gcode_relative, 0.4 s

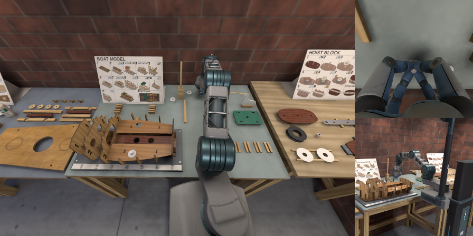R 789 -8 -10, 20 0 -98, 70 70 14, 9, tips 0 -14 155, 13 0 156, 0 14 155, -14 0 156. Base. Head 0 52. Camera 16 163 665, 62 0 -78, 0 -100 0

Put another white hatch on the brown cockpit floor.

G91 G1 X-23.4 Y19.1 Z36.0 A0.0 B0.9 C-0.5 S0.1
